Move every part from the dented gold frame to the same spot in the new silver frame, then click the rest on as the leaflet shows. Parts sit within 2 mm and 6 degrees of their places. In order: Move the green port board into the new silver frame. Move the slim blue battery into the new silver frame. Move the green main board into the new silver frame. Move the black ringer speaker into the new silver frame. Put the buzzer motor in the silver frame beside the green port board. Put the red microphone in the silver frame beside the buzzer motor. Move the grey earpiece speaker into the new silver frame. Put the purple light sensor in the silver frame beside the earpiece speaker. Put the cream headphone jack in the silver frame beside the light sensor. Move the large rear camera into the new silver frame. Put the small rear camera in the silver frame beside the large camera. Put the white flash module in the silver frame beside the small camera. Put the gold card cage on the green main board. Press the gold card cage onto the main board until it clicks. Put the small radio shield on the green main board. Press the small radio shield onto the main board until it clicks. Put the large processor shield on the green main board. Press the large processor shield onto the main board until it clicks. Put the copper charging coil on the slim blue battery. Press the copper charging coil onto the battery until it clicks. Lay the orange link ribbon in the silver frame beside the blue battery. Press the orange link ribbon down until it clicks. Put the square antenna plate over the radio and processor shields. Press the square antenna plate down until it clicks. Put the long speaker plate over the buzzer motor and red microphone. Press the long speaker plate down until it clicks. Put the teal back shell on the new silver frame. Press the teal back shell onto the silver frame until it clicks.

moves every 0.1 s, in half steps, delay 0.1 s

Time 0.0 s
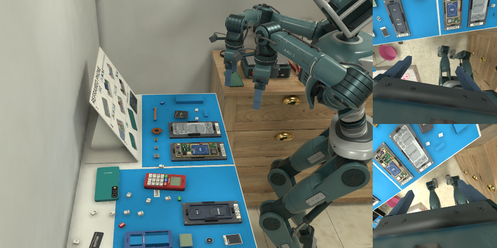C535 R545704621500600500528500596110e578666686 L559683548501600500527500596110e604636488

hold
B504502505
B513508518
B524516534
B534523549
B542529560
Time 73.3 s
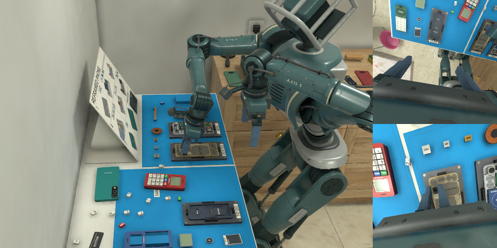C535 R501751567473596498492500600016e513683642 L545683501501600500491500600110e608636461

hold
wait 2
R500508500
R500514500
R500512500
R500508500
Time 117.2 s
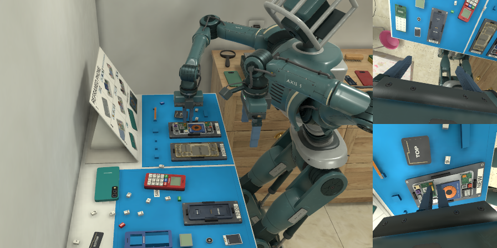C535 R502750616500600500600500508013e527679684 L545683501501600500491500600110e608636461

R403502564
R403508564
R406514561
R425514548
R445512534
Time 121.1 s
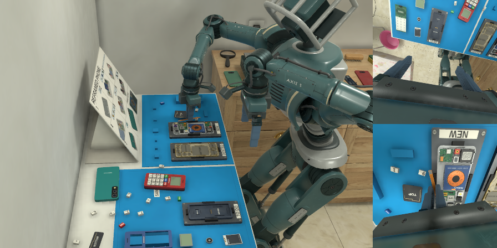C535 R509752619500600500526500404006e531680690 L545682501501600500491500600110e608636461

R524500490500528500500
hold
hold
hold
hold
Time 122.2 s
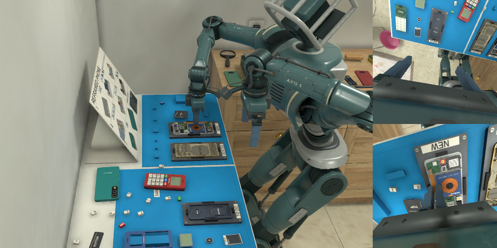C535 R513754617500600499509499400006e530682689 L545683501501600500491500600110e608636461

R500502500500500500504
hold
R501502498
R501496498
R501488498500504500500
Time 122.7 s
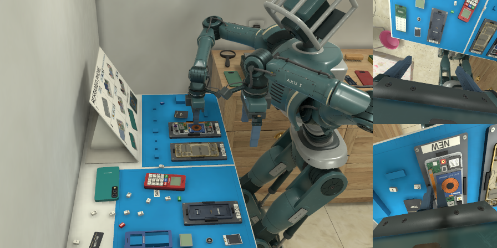C535 R513754617500600500509500400010e530682689 L545683501501600500491500600110e608636461

R496486498500518500500
R492492498500536500540
R486496497500560500540
R484498496500578500540
R481500497500584500535e495502493
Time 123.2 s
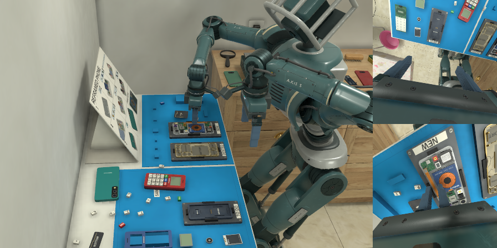C535 R512752616500600500482499402021e530682688 L545683501501600500491500600110e608636461

R481502497500584500500e495502493
R481502497500586500500e495502493
R484502496500584500500
R487502495500568500500
R490504497500548500500
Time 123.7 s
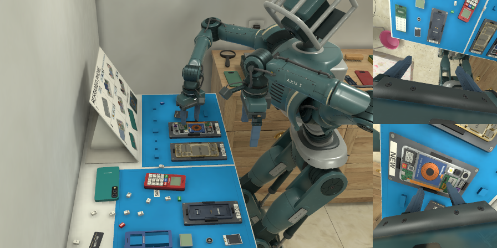C535 R507752615500600500417499445056e529683687 L545682501501600500491500600110e608636461

R494508499500526500500
R497514501
R500530500
R500540500
R502542501
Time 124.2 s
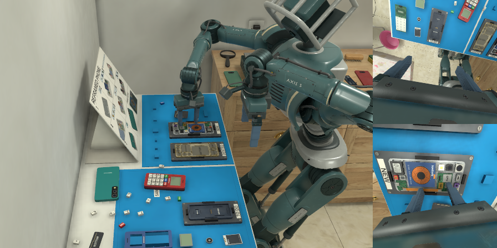C535 R505754615499600500406499465056e528684686 L546682501501600500491500600110e608636461

R502538501
R502522501
R502506501
R502502501
hold
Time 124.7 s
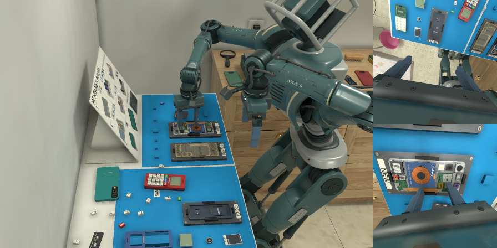C535 R505754615500600500406500465056e528685686 L545683501501600500491500600110e608636461

hold
hold
R500492500
R498484504500502500500
R492482519500512500500
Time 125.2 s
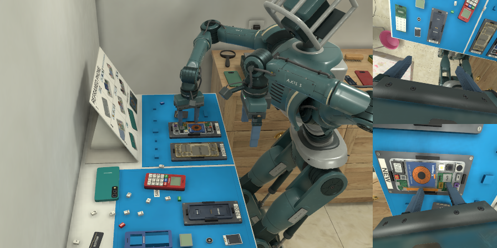C535 R505753615500600500406500465056e528685686 L545682501501600500491500600110e608636461

R487488538500528500507e522486532
R478502563500544500500e531492539
R474512579500554500500e541500547
R478514572500550500500e538502540
R484512552500536500500
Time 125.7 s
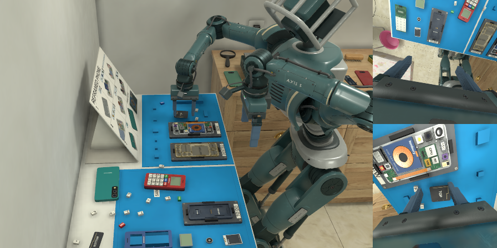C535 R500752630500600499400500500063e535683694 L545683501501600500491500600110e608636461

R490506527500520500500
hold
hold
hold
hold
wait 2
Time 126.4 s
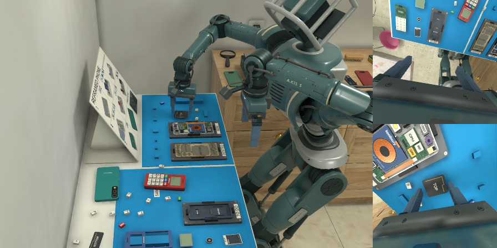C535 R498753635500600499401500513063e538683698 L545683501501600500491500600110e608636461

R498510499500492500500
R497516501500486500500
R499516502500490500500
R500510500
hold
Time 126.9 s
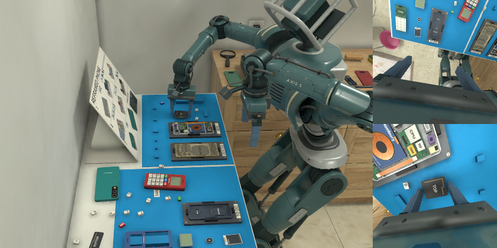C535 R498756635500600499400500506063e538684697 L545683501501600500491500600110e608636461

hold
hold
R500500500500500500492
hold
hold
hold
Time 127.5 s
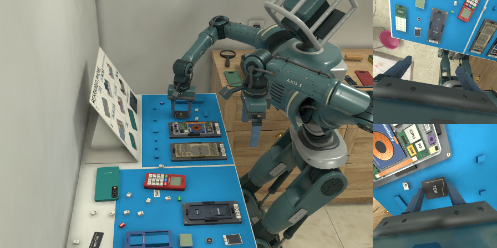C535 R498756635500600499400500506057e538684697 L545683501501600500491500600110e608636461

R500498500
R500494500
R500486500
R502478501
R499478488500498500500
R498484465500494500500
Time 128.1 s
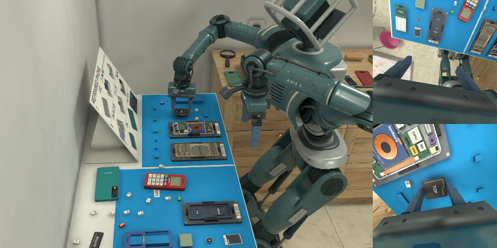C535 R498753635500600499400500506057e538683697 L545683501501600500491500600110e608636461

R499490434500488500500
R500498407500484500500
R500504405500484500500e447502433
R500504423500486500500
R500500453500490500500
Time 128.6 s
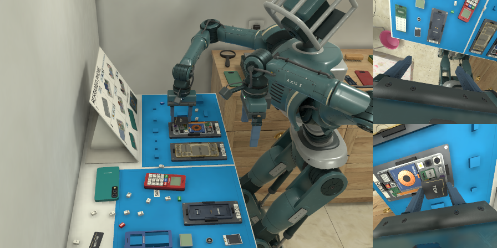C535 R498752614500600500400500494057e528684685 L545683501501600500491500600110e608636461

R501500480
hold
hold
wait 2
R500504500
R498508499
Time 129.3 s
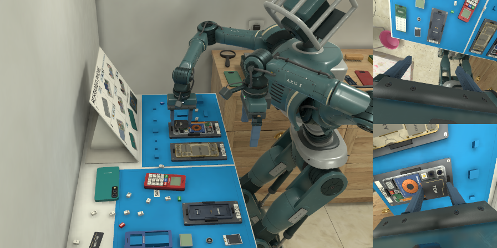C535 R498752610500600500400500491057e524684680 L545683501501600500491500600110e608636461

R498510499
R500508500
R500506500
R500502500
hold
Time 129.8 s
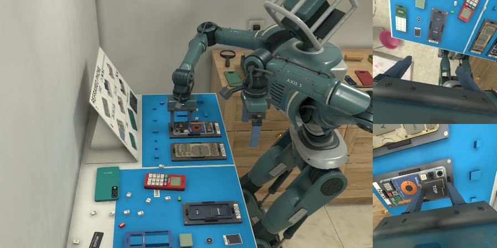C535 R498753610500600500400500491057e524685680 L545683501501600500491500600110e608636461

hold
R500502500500500500504
hold
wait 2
R500496500
R500488500
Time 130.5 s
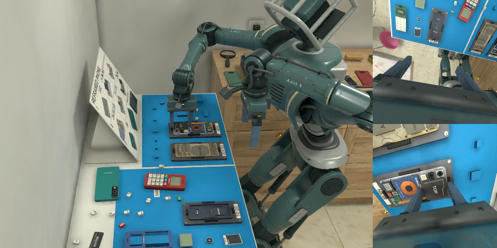C535 R498754610500600500400500491061e524685680 L545683501501600500491500600110e608636461

R500486500
R499492502
hold
hold
R500500500500500500470
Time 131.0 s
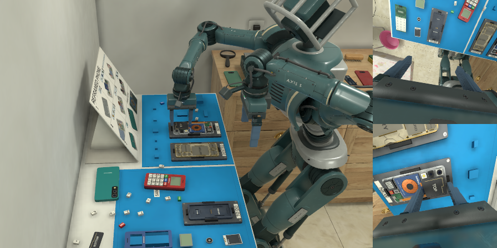C535 R498752610500600499400500491061e524684680 L545683501501600500491500600110e608636461

hold
hold
hold
hold
hold
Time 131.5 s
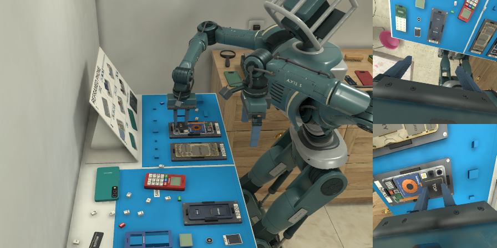C535 R498752610500600499400500491031e524684680 L545683501501600500491500600110e608636461

hold
R500506500
R500514500
R500528500
R500534500
R500536500
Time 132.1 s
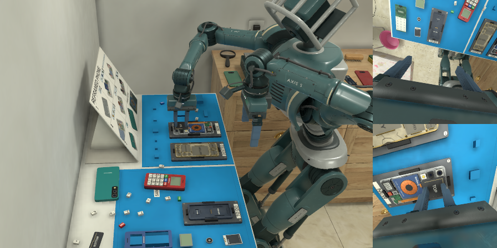C535 R498753610499600499400499491031e524685680 L546682501501600500491500600110e608636461

R500532500
R500518500
R500506500
R500502500
hold
